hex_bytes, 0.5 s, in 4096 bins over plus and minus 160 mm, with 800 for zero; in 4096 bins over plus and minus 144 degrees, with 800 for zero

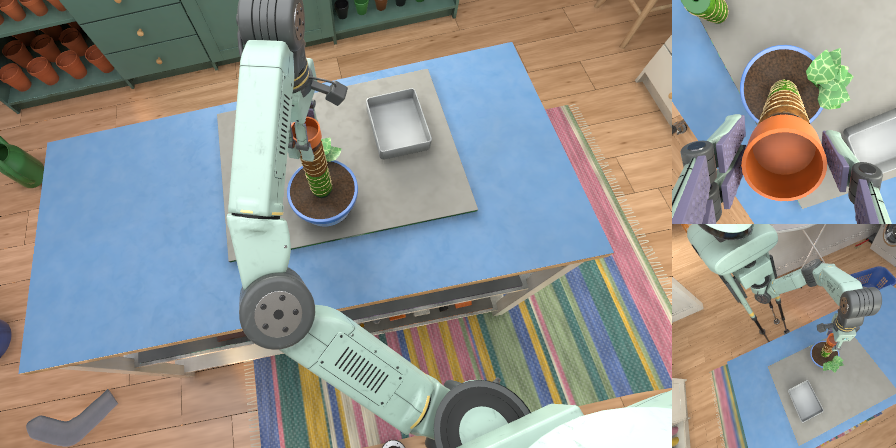R -116 605 429, 0 100 0, 25 0 97, 61. Base. Camera 899, -9 92 38, 99 10 0

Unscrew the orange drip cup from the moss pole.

7FC8048047FF7FFB6F9BF800800800
